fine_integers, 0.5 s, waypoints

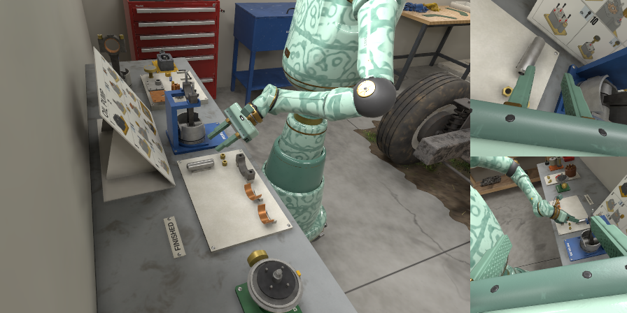R 365 -49 450, -17 90 -40, 98 21 6, 110. L 412 333 74, 78 20 -59, 47 -81 35, 37. Base. Camera 460 1061 612, -12 -77 -63, -99 9 8
36466,-4872,45011,-12881,-16595,-9138,11000,41158,33256,7375,25594,9364,13689,3728,0,0,0

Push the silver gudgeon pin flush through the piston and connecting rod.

36475,-4865,45012,-12878,-16598,-9140,11000,40845,35574,6381,29283,4260,13837,3728,1,-7,-2
